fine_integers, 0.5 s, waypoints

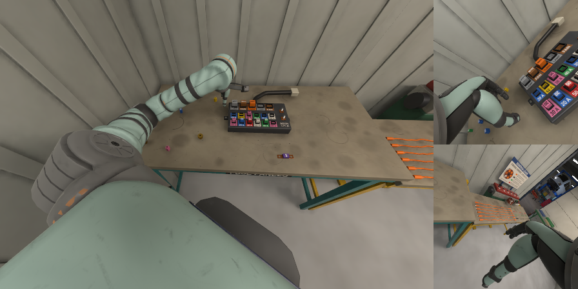R 358 -477 374, 0 0 -100, 91 -42 0, 81, tips 13 -10 103, 18 89 104, 3 90 105. L 486 299 172, 0 0 -100, -85 -53 0, 21, tips 13 -16 104, 13 -63 105, 6 -37 62. Base. Camera 75 35 575, 44 34 -83, 57 -82 -3
35821,-47708,37446,-26459,-16858,-24,8060,1261,-1035,10330,1783,8899,10428,339,8963,10528,48642,29864,17227,27499,-15165,-65,2101,1271,-1596,10446,1279,-6260,10511,554,-3655,6246,0,0,0

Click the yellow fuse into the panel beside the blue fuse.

35546,-47191,37738,-26420,-17065,-55,8060,1258,-1031,10331,1784,8896,10429,337,8960,10529,48409,30300,17211,27481,-15147,-17,2110,1266,-1552,10449,1265,-6277,10495,554,-3655,6212,-1113,6674,-2348
